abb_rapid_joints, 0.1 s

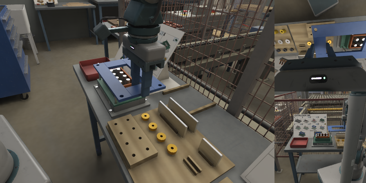R joints 53 8 27 112 -4 61 -2, 419 -190 199, -1 -1 -100, 36 93 -1, 40. Torso joints 504. Base. Camera 143 -404 427, 64 51 -57, 64 -76 3
MoveAbsJ [52.7,7.6,27.3,112.3,-4.5,61.1,-2.4], vmax, fine, tool0;
g_MoveTo 39.6;
Set_torso [504.4];
Set_base [0.0,0.0,0.0];

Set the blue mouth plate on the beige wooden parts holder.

MoveAbsJ [57.3,8.4,23.6,115.2,-4.2,57.5,-10.4], vmax, fine, tool0;
g_MoveTo 26.2;
Set_base [0.1,0.0,0.0];
